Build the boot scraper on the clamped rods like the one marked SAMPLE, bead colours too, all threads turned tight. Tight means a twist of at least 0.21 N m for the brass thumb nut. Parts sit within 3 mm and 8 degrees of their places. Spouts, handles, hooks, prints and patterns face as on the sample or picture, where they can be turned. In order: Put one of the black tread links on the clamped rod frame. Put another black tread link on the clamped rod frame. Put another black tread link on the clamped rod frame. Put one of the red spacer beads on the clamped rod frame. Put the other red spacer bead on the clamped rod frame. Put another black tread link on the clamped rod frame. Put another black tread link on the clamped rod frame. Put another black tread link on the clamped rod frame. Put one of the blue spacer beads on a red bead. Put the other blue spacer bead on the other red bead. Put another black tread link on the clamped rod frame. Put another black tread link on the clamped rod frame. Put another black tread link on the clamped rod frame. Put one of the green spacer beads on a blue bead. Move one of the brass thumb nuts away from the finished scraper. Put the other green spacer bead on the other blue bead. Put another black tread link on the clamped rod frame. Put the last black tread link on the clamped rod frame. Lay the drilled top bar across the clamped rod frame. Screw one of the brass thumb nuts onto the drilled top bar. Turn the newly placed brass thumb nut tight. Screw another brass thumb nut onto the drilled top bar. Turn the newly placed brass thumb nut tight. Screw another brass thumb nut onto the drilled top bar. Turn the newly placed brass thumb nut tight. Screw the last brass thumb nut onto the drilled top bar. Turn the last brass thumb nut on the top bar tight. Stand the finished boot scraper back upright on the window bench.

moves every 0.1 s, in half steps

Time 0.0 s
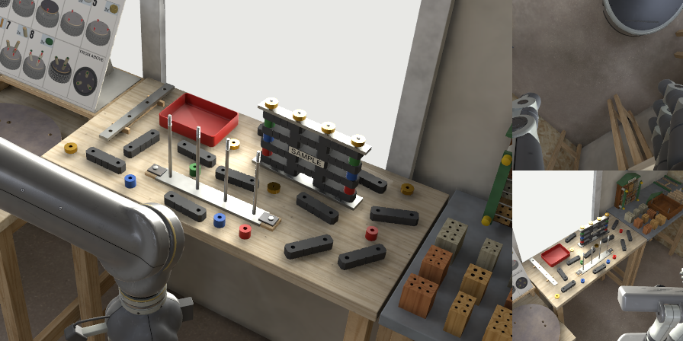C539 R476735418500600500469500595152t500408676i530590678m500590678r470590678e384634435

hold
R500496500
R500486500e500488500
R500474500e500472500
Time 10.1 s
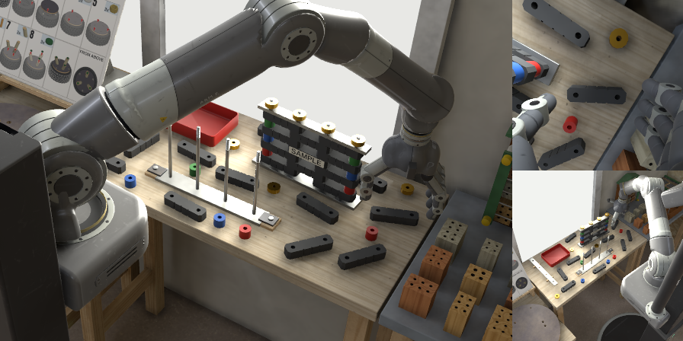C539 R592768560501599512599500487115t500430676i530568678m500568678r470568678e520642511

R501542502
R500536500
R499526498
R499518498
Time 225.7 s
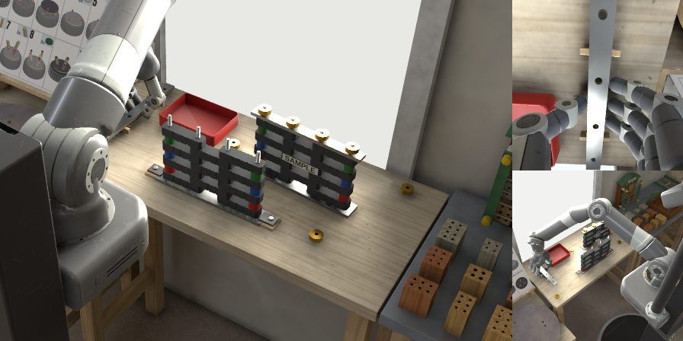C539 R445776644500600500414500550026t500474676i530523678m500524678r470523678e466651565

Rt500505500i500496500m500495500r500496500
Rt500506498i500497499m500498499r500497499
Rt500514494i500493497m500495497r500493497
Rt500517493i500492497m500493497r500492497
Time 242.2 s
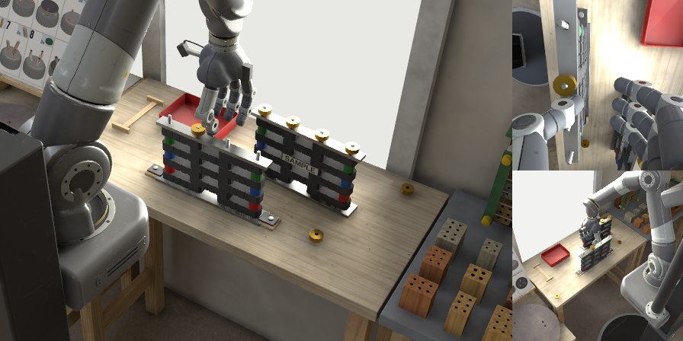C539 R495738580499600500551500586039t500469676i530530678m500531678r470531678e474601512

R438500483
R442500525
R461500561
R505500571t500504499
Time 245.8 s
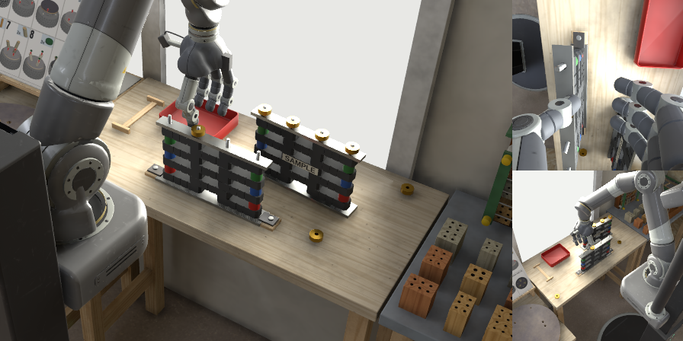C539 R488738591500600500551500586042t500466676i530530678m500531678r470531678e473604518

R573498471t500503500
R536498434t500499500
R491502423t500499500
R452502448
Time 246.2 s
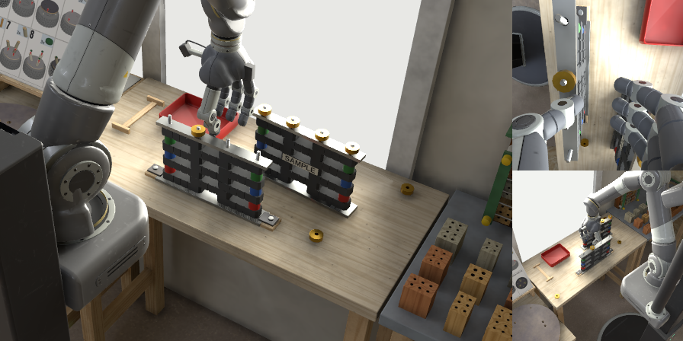C539 R496738580499600500551500586039t500468676i530530678m500531678r470531678e474601511

R434500481t500499500
R453500497
hold
Rt500501500
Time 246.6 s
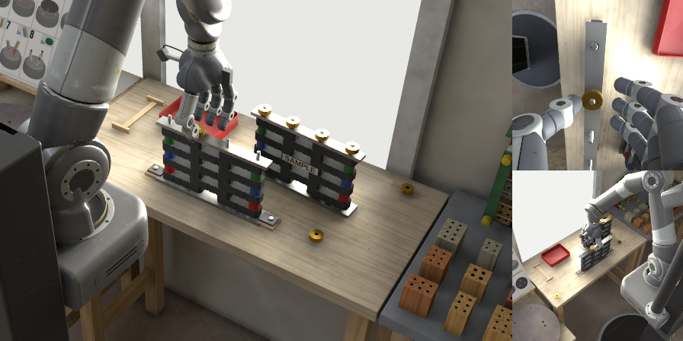C539 R487738577500600500551500586041t500466676i530530678m500531678r470531678e469598510

hold
R498500507t500502500
R488500534e512510516
R483500562
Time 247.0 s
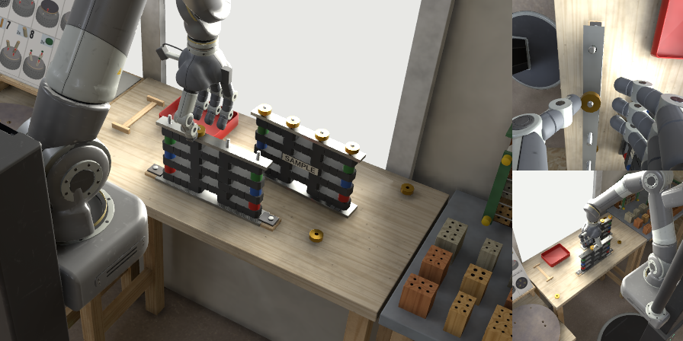C539 R486738579500600500551500586044t500463677i530530678m500531678r470531678e470599511

R508500579t500506499
R542498574t500510498
R571498522t500509498
R574498469t500502499
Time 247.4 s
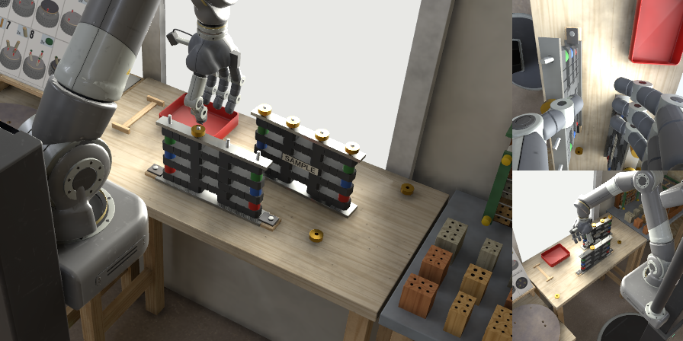C539 R493738592500600499551501586039t500469676i530530678m500531678r470531678e476604518

R536500434t500499500
R491502423
R451502447
R431500484
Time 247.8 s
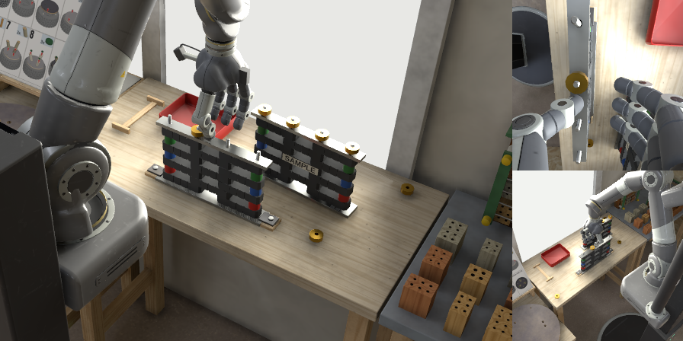C539 R493738578500600501551499586039t500468675i530530678m500531678r470531678e473600510

R440500529
R461502566
R503500582
R544500574t500507499
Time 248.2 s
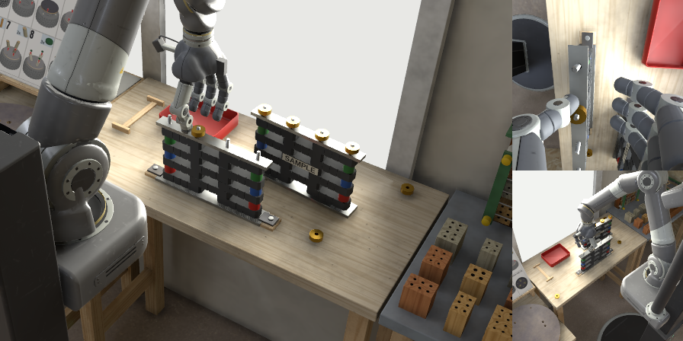C539 R485738588500600500551500586045t500462676i530530678m500531678r470531678e472602516

R574500523t500507499
R572498470t500502500
R536498434e508482457
R491502423
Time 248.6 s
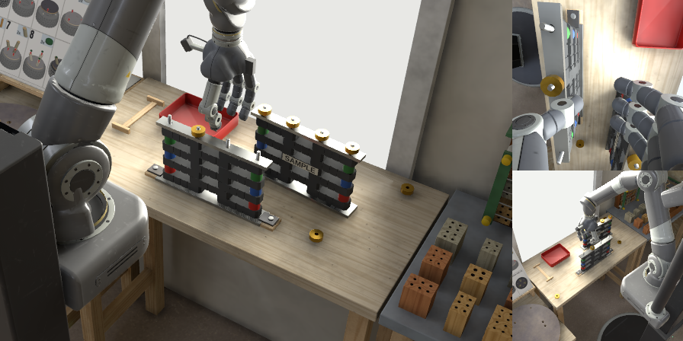C539 R498738584499600500551500586040t500468676i530530678m500531678r470531678e476603514

R452502448
R432500485
R441500528
R458500565
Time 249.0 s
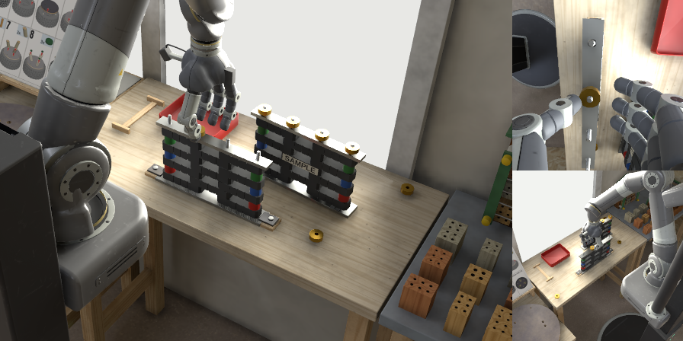C539 R487738579500600500551500586044t500463677i530530678m500531678r470531678e471599511

R500500584
R542500578t500509498
R572500524t500509498
R575498470t500503499
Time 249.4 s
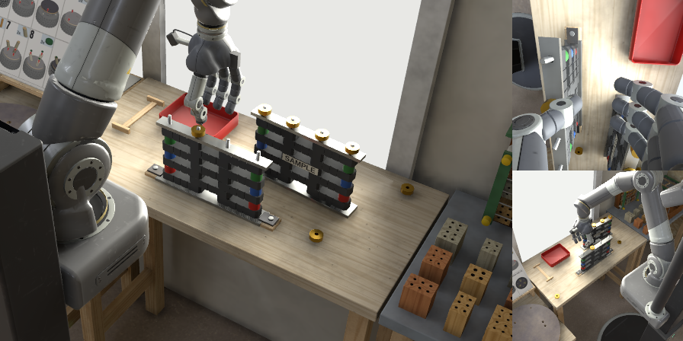C539 R493738592500600499551501586040t500468676i530530678m500531678r470531678e476604518

R538498433t500500501
R491502423t500499501
R452502448
R433500480
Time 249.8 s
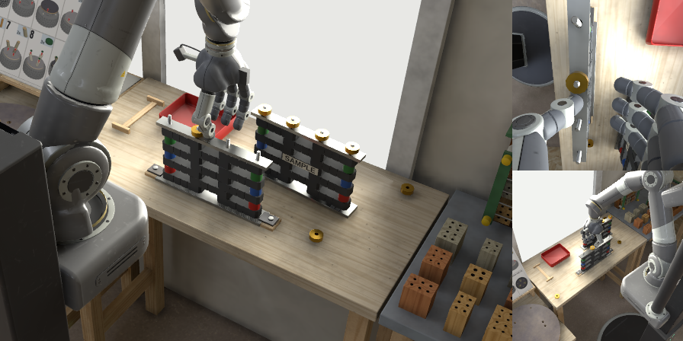C539 R493738578500600501551499586040t500468676i530530678m500531678r470531678e473599510

R453500497
hold
Rt500501499
R501500502
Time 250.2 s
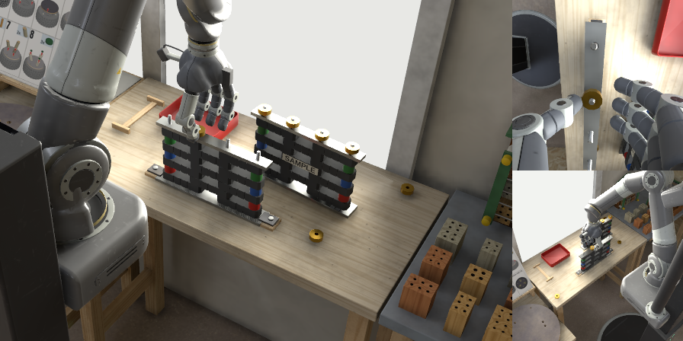C539 R487738577500600500551500586041t500466676i530530678m500531678r470531678e470598510

R498498501t500500499i500502500m500501500r500501500
R495490496
R495478489
R505460486r500501500
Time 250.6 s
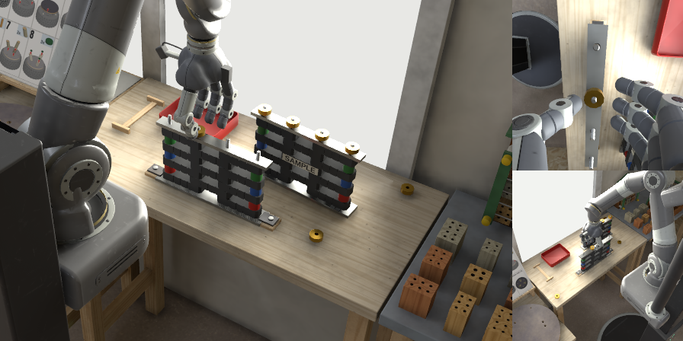C539 R486735576500600500551500586042t500466676i530532678m500531678r470531678e468597508

R523446483
R555460470
R586488455
R600510447e536508481
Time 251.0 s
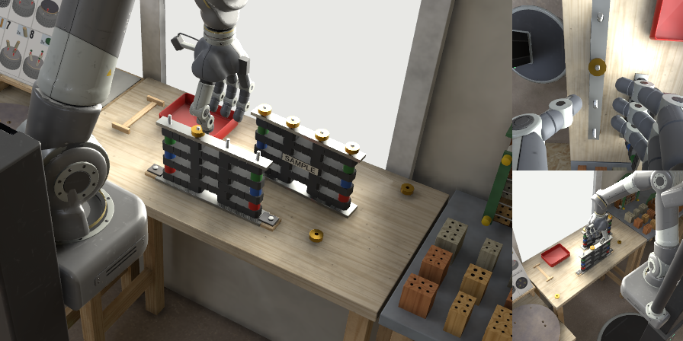C539 R498727569500600500551500586042t500466676i530532678m500531678r470532678e466594501

R600520447500504500500e544512485
R598522448500512500500e543514491
R595522448499518498500e544516493
R595524448499524498500e544518493
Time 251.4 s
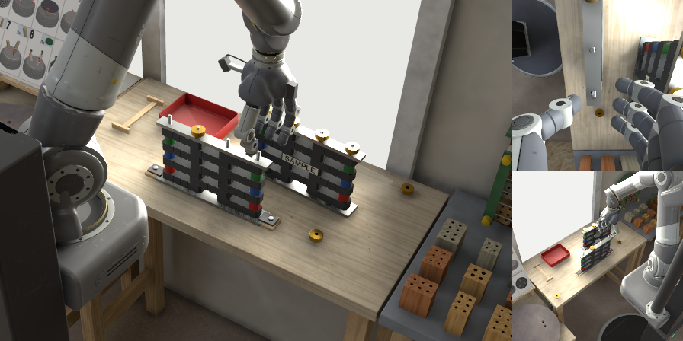C539 R520732558499600500557500582042t500466676i530532678m500531678r470532678e476597498

R597526449500530500500
R595532450500532500500
R589542452499532498500
R572564460500532497500
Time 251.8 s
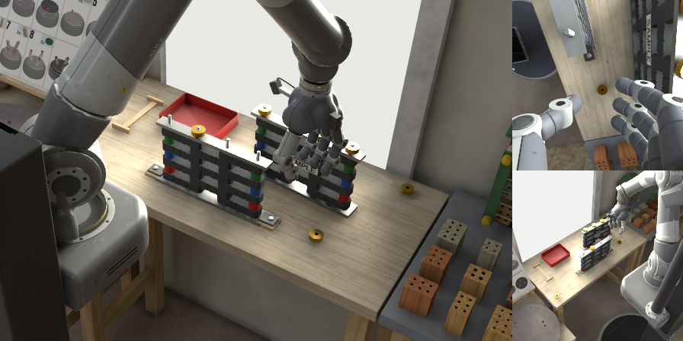C539 R541740547499600500575501566042t500466676i530532678m500531678r470532678e488603497

R553584471500530497500
R531592485499526498500
R512590496499520498500
R500574500500512497500
